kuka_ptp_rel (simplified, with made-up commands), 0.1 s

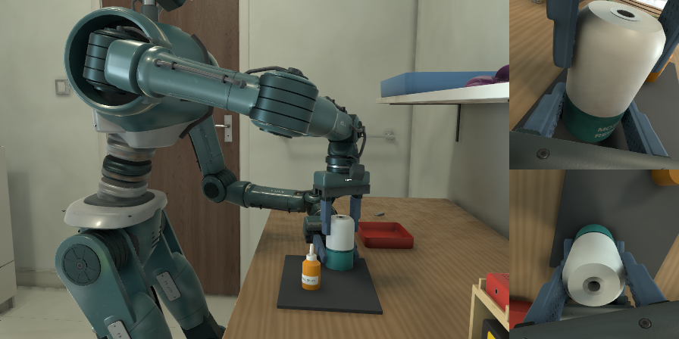R joints 76 20 -94 91 77 -81 -46, 446 -36 875, 0 1 -100, -88 -48 0, 57. L joints 10 8 -24 83 -102 57 -76, 446 -37 812, 21 -92 -34, -97 -23 0, 57. Torso joints 429. Base. Camera 376 -945 1129, -12 98 -14, 99 12 0

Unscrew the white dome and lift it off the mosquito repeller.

R: PTP_REL {A1 0.40, A2 -0.07, A3 -0.49, A4 -0.05, A5 0.42, A6 0.29, A7 -11.99}
R: GRIP(47.2)
L: GRIP(47.5)
